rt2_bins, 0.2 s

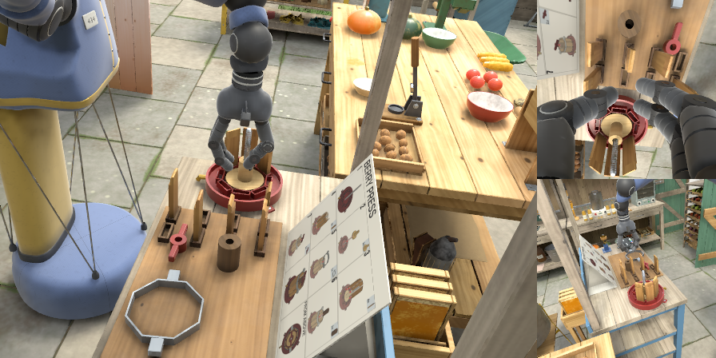R 669 -614 1089, -2 0 -100, -100 -5 2, 20, tips 0 -22 177, 15 21 178, -15 20 178. Base. Camera 729 -1518 1689, 1 82 -58, 99 6 10

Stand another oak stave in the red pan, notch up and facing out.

0 123 106 113 128 128 113 222 128 128 128 128 128 128 128 128 128 128 128 128
